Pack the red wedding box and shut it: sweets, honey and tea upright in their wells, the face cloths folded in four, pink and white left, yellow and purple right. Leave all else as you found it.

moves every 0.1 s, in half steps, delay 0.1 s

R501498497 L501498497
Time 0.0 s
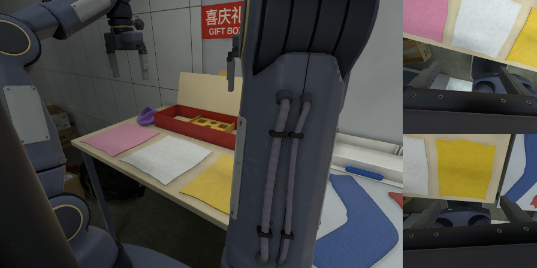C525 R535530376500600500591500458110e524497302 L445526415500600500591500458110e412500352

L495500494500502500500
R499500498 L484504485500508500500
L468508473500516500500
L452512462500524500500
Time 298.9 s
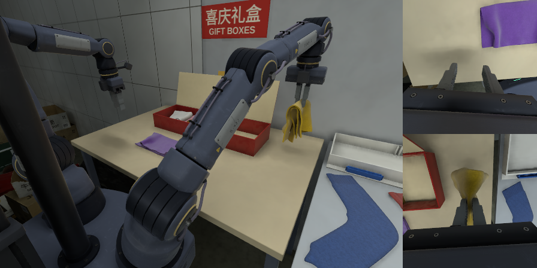C525 R584555419503600504583500444009e525508362 L414564454506600506571500429046e371491384

R456516465510500493500
R460514470508500494500
R468510477505500496500
R498504477
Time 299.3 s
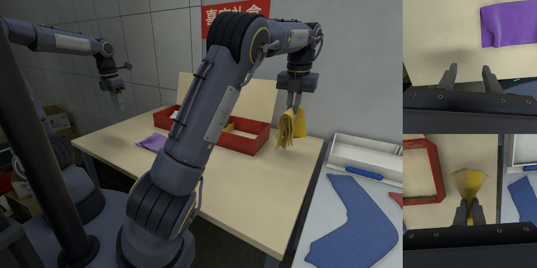C525 R576559413508599511582500443009e517499349 L414564454506600506571500429046e371491384

R533500465502500499500
R502500495
R425500552
R438498542
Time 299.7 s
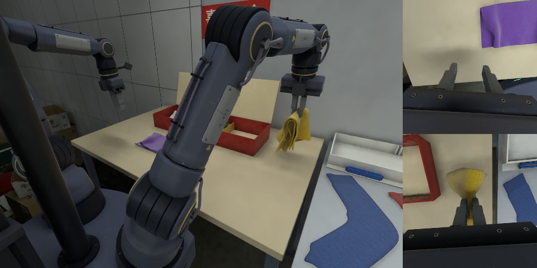C525 R578559409508599512582500443009e518498347 L415564454506600506571500429046e371491384

R539496469
R572498445
R519500483
R458498528
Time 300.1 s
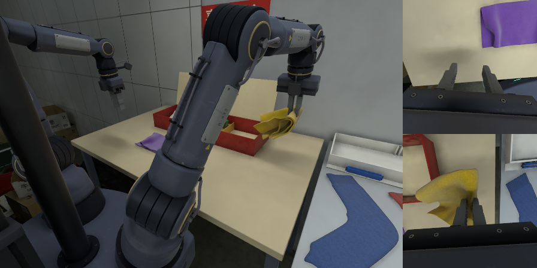C525 R578559409508599512582500443009e518498347 L415564454506600506571500429046e371491384

R431496547
R481498511
R573498447
R565498451
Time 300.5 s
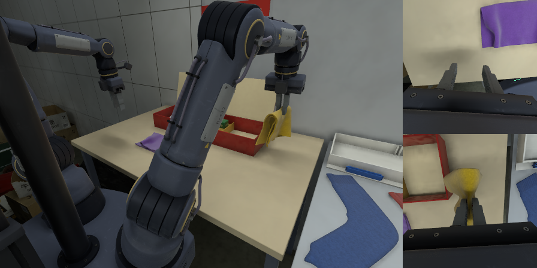C525 R573559413508599511582499443009e518498347 L414564454506600506571500429046e371491384

R469500519
R428498550
R471496518
R532498474
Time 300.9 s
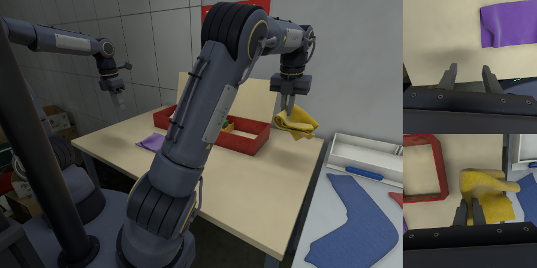C525 R571559415509599511582499443009e516498347 L414564454506600506571500429046e371491384

R570498446
R545498464
R479498512
R453498532
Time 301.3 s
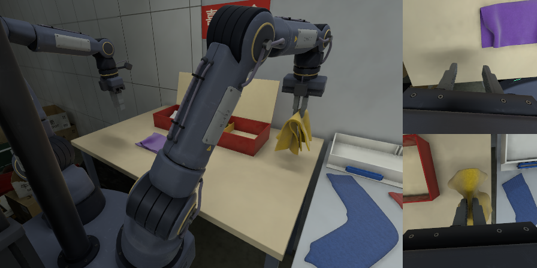C525 R580559408508599512582500443009e519499347 L415564454506600506571500429046e371491384

R473498517
hold
hold
hold
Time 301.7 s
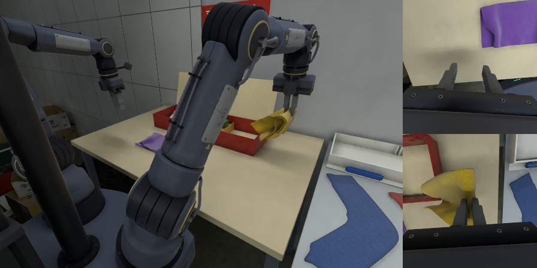C525 R574559412508599511582500443009e517498347 L414564454506600506571500429046e371491384

hold
hold
hold
hold
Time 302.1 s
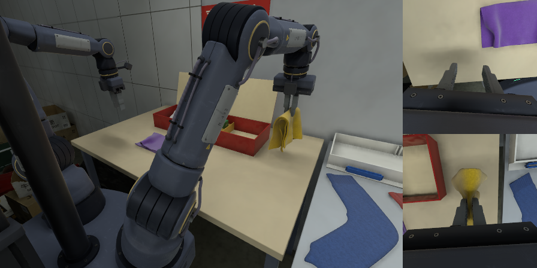C525 R574559412508599512582500443009e517498347 L414564454506600506571500429046e371491384

hold
hold
hold
hold
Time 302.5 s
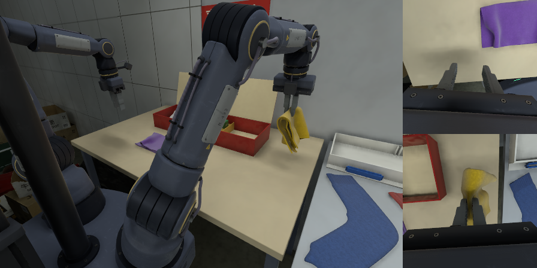C525 R575559412508599511582500443009e517498347 L414564454506600506571500429046e371491384

hold
hold
hold
hold
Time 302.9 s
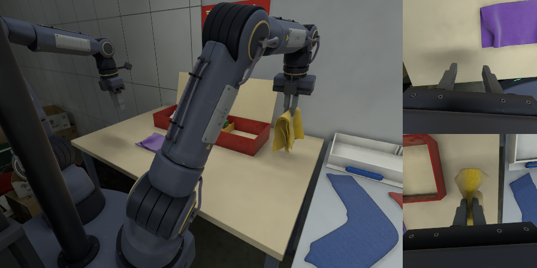C525 R574559412508599511582500443009e517498347 L414564454506600506571500429046e371491384

hold
hold
hold
hold
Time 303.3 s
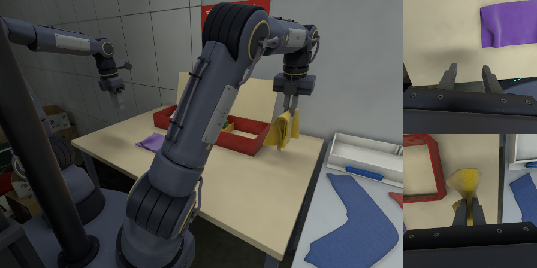C525 R574559412508599512582500443009e517498347 L414564454506600506571500429046e371491384

hold
hold
hold
hold
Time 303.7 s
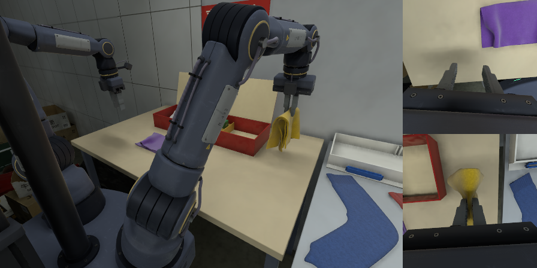C525 R574559412508599511582500443009e517498347 L414564454506600506571500429046e371491384

hold
hold
hold
hold
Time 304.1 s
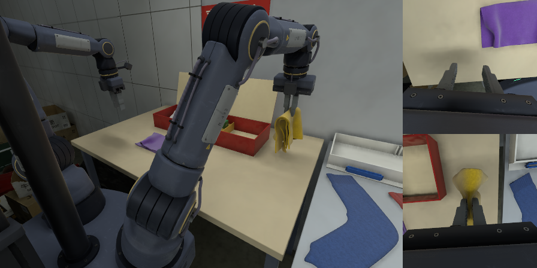C525 R574559412508599511582500443009e517498347 L414564454506600506571500429046e371491384

hold
hold
hold
hold
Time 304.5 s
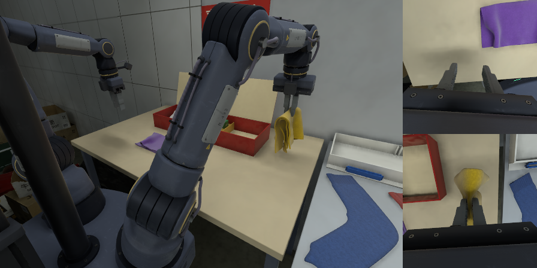C525 R574559412508599511582500443009e517498347 L414564454506600506571500429046e371491384

hold
hold
hold
hold
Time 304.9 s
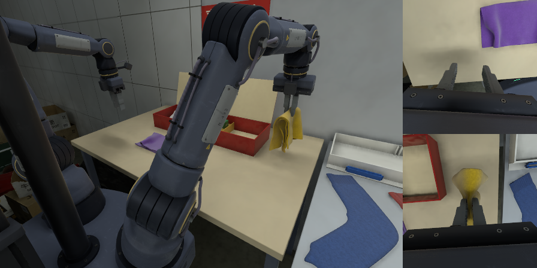C525 R574559412508599511582500443009e517498347 L414564454506600506571500429046e371491384

hold
hold
hold
hold
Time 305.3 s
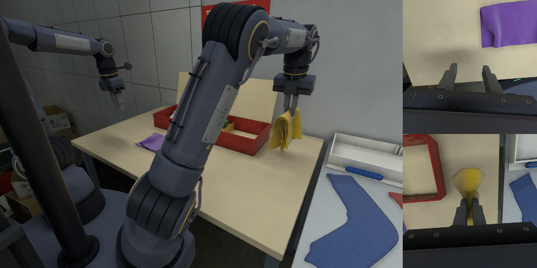C525 R574559412508599511582500443009e517498347 L414564454506600506571500429046e371491384

hold
hold
hold
hold
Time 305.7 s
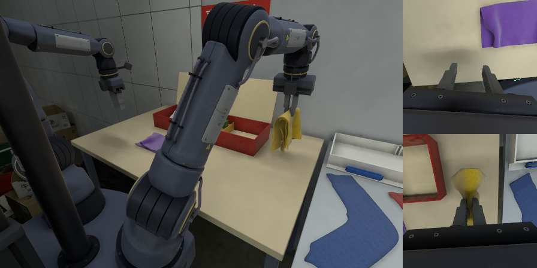C525 R574559412508599511582500443009e517498347 L414564454506600506571500429046e371491384

hold
hold
hold
hold
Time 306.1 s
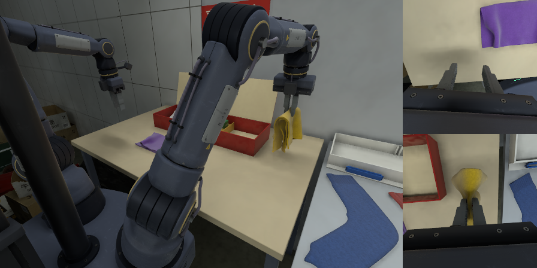C525 R574559412508599511582500443009e517498347 L414564454506600506571500429046e371491384

hold
hold
hold
hold
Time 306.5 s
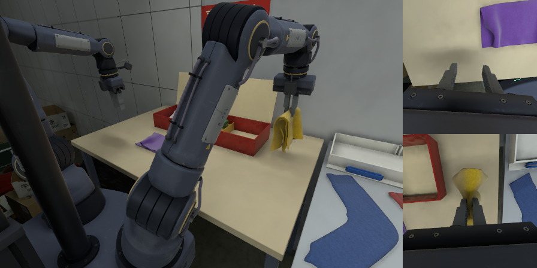C525 R574559412508599511582500443009e517498347 L414564454506600506571500429046e371491384

hold
hold
hold
hold
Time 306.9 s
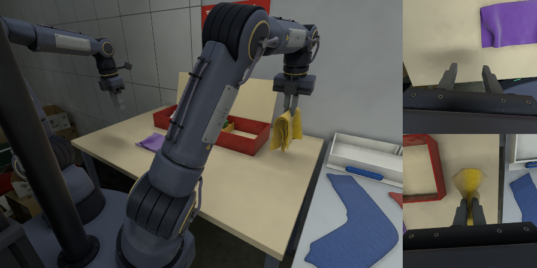C525 R574559412508599511582500443009e517498347 L414564454506600506571500429046e371491384

hold
hold
hold
hold
